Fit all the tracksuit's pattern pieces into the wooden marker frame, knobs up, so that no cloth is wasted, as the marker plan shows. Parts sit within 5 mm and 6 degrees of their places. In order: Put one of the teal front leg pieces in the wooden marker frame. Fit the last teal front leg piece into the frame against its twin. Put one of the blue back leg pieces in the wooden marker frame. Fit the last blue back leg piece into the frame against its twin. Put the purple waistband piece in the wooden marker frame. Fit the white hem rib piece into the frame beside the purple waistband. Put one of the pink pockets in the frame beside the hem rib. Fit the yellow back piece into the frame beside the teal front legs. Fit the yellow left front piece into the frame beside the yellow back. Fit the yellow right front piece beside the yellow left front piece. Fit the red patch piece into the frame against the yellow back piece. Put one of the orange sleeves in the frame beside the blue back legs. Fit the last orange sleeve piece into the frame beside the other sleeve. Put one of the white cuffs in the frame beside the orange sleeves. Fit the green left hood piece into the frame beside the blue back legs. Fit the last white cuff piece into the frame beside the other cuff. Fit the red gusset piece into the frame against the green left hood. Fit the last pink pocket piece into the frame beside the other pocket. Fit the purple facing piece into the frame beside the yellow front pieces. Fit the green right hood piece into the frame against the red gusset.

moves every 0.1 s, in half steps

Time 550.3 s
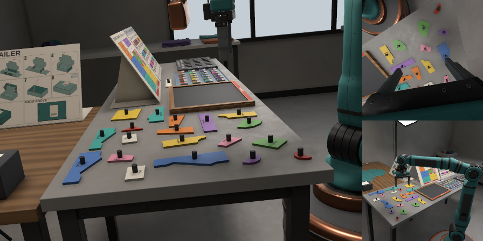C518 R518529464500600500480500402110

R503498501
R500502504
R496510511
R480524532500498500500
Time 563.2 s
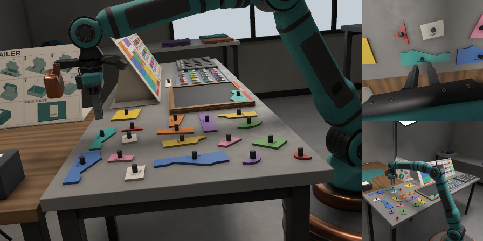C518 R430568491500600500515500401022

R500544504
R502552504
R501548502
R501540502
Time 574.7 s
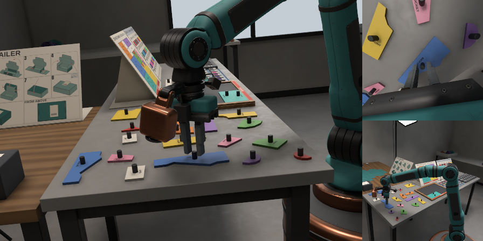C518 R494579438500600500586500448022

R501516502
hold
hold
R503498501
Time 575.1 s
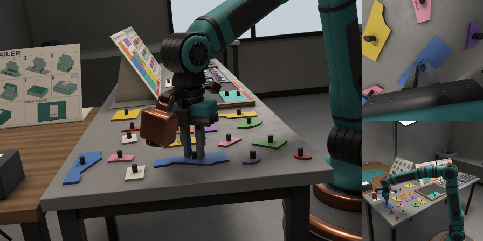C518 R494581438500600500586500448022

R503498501500500500478
hold
hold
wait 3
R504478503
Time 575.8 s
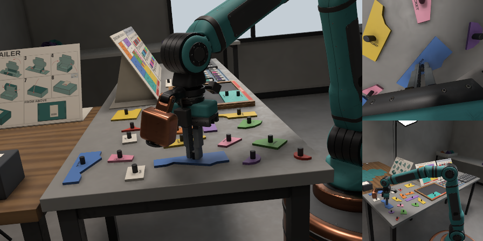C518 R494581438500600500585500448011

R503454505
R505426520500506500500
R508412540500516500500
R516420579500530500500
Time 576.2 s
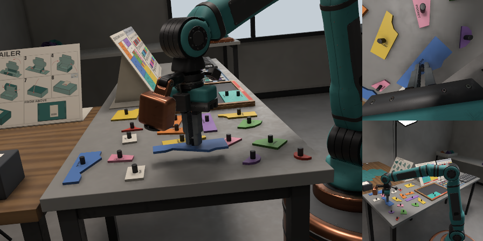C518 R495571440500600500584500445011

R523442613500542500500
R531466643500554500500
R531484658500560500500
R533494666502564499500
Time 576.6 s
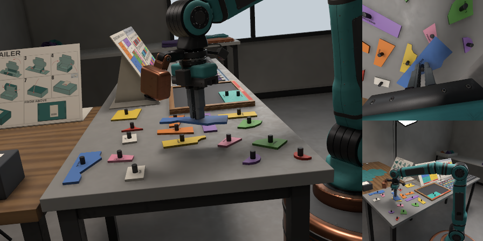C518 R499564462500600499564499423011

R533498671503564501500
R533498671503564501500
R536498671503564501500
R536498671503564501500
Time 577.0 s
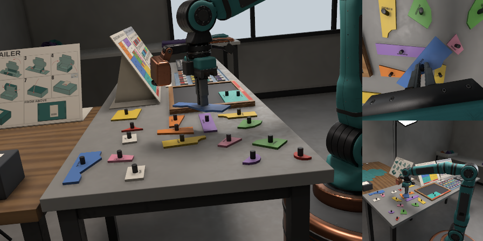C518 R504564491500600499531499405011

R536498671502566499500
R533498671502566499500
R533498671502564499500
R533498671504564500500
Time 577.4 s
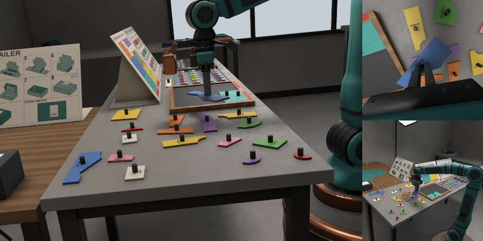C518 R509564520500600498492498400011

R533498671504564500500
R532500664504562500500
R530502654502558499500
R526510623502546499500
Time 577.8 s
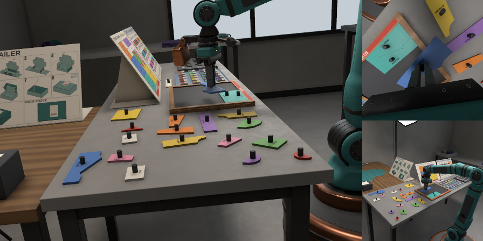C518 R514564548500600499456499410011

R519516591502534499500
R512522552504518500500
R505524524
R502520508503502501500
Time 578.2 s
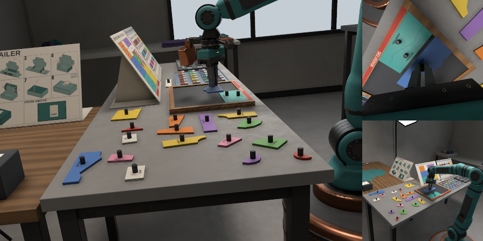C518 R517567560500600500443500418011

R501516502
R500510500
hold
hold
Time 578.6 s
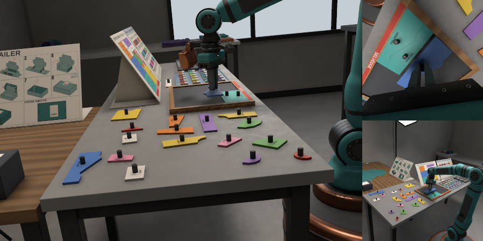C518 R516570561500600500443500418011

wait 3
R502498499
hold
R501498497
hold
R502498499
hold
hold
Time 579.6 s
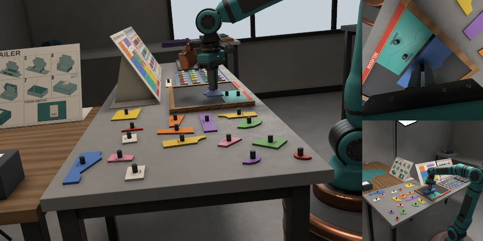C518 R516570560500600500443500418011

R504506498500500500505
R504516498
R504524498
R502524499
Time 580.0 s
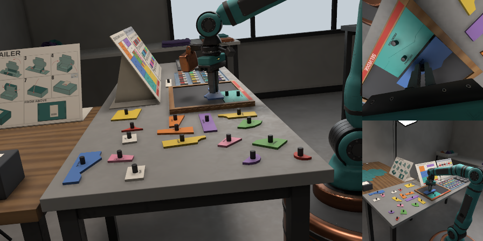C518 R517573560500600500443500418011

R502522499
R502518499
R505512497
R508508494
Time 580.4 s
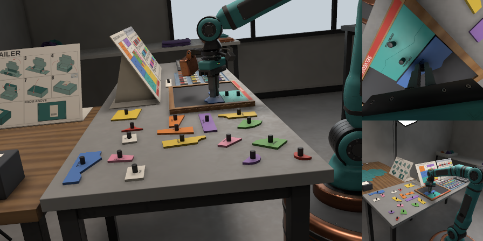C518 R517577560500600500443500418011

R508504494
hold
R504502498
hold
hold
